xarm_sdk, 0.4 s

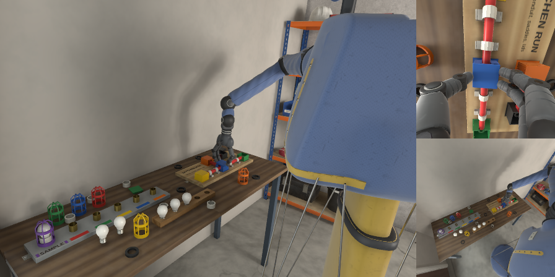R 484 -589 75, 5 -5 -100, 89 -44 7, 53, tips 0 -38 177, 15 37 178, -15 37 178. Base. Camera 240 963 744, 20 -92 -32, -97 -23 5
arm.set_servo_cartesian([483.6, -589.4, 75.2, 176.0, 1.1, 63.5])
arm.set_gripper_position(294)
arm.move_thumb(0.0, -37.9, 176.6)
arm.move_index(15.2, 37.4, 177.6)
arm.move_middle(-15.2, 37.3, 177.8)
base.move(0.0, 0.0, 0.0)

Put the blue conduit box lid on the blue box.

arm.set_servo_cartesian([484.7, -588.9, 69.3, 180.6, 0.7, 63.5])
arm.set_gripper_position(211)
arm.move_thumb(0.0, -29.7, 175.1)
arm.move_index(15.2, 31.3, 176.6)
arm.move_middle(-15.2, 30.2, 176.7)
base.move(0.0, 0.0, -0.1)
